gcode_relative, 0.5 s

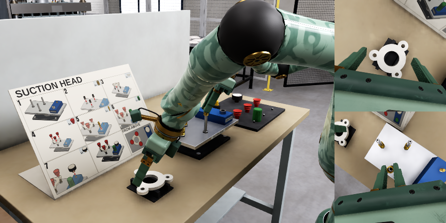R 484 117 151, 33 28 -90, 66 -76 0, 16. L 504 407 65, 41 11 -91, 25 -97 0, 110. Base. Camera 75 951 482, 52 -78 -35, -83 -56 0

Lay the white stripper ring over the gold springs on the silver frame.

T1 G91 G1 X-0.4 Y0.0 Z-42.5 A0.0 B0.0 C0.0 S11.8
T2 G91 G1 X-2.4 Y1.5 Z-24.2
